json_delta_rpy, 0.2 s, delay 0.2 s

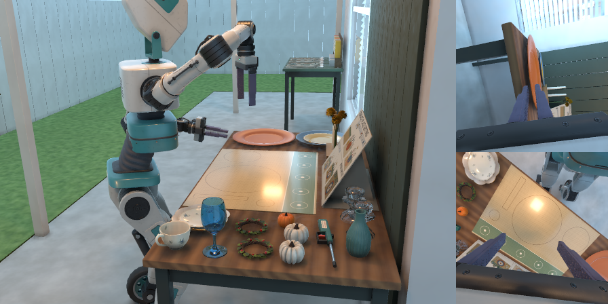R 385 -214 338, 0 0 -100, 0 100 0, 128. L 473 420 25, 89 -43 -16, 14 -7 99, 16. Base. Camera -148 -1844 679, 26 92 -31, 96 -28 -3

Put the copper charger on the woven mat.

{"left": {"position": {"x": 9.6, "y": -3.5, "z": -1.2}}}
